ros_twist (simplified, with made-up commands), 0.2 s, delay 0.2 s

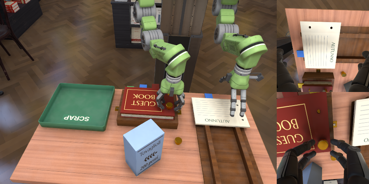R 472 -51 946, 0 0 -100, 6 100 0, 40, tips 18 -28 147, 18 29 147, -18 28 147, -18 -28 146. L 436 204 978, 0 0 -100, 100 4 0, 126, tips 18 100 127, 18 -102 129, -18 -102 129, -18 102 129. Base. Camera 1090 -114 1609, -71 -9 -69, -12 99 0

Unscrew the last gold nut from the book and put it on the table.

right_twist: {linear: {x: -0.004, y: -0.019, z: -0.005}, angular: {x: 0.00, y: 0.00, z: -2.09}}
right_gripper: {position: 0.040}
right_thumb: {thumb_x: 0.000, thumb_y: 0.000, thumb_z: 0.000}
right_index: {index_x: 0.000, index_y: 0.000, index_z: 0.000}
right_middle: {middle_x: 0.000, middle_y: 0.000, middle_z: 0.000}
right_ring: {ring_x: 0.000, ring_y: 0.000, ring_z: 0.000}
left_twist: {linear: {x: 0.000, y: 0.000, z: 0.000}, angular: {x: 0.00, y: 0.00, z: 0.00}}
left_gripper: {position: 0.126}
left_thumb: {thumb_x: 0.000, thumb_y: 0.000, thumb_z: 0.000}
left_index: {index_x: 0.000, index_y: 0.000, index_z: 0.000}
left_middle: {middle_x: 0.000, middle_y: 0.000, middle_z: 0.000}
left_ring: {ring_x: 0.000, ring_y: 0.000, ring_z: 0.000}
cmd_vel: {linear: {x: 0.000, y: 0.000}, angular: {z: 0.00}}
